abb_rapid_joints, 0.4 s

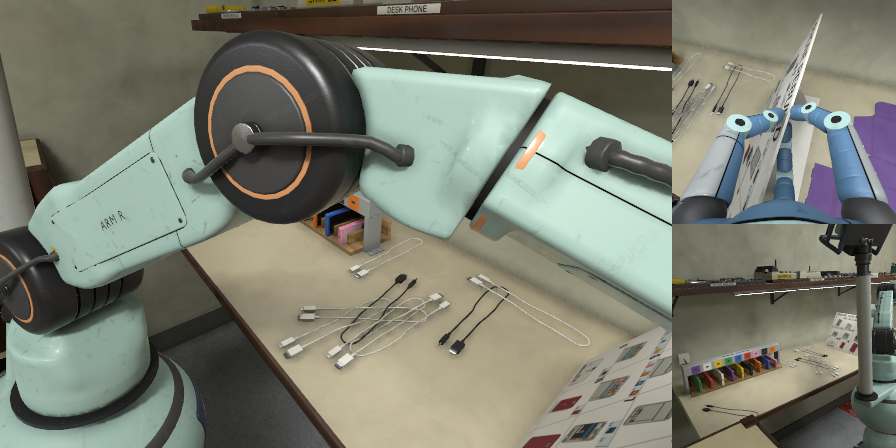R joints 66 50 58 66 80 17, 453 -514 261, 78 33 -53, 4 -87 -48, 6, tips 0 -7 146, 13 7 145, -10 7 144. Torso joints 287. Base. Camera -1 -484 536, 54 70 -46, 79 -61 1
MoveAbsJ [66.1,49.7,57.8,66.1,80.3,17.1], vmax, fine, tool0;
g_MoveTo 6.5;
Set_thumb [0.0,-7.1,146.0];
Set_index [12.8,6.8,144.9];
Set_middle [-9.9,7.0,144.1];
Set_torso [287.3];
Set_base [0.0,0.0,0.0];

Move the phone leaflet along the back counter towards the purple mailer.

MoveAbsJ [66.0,49.6,58.6,66.1,79.9,16.6], vmax, fine, tool0;
g_MoveTo 3.1;
Set_thumb [0.0,4.0,139.9];
Set_index [12.8,0.8,142.9];
Set_middle [-11.0,-1.1,143.1];
Set_base [0.0,0.2,0.0];
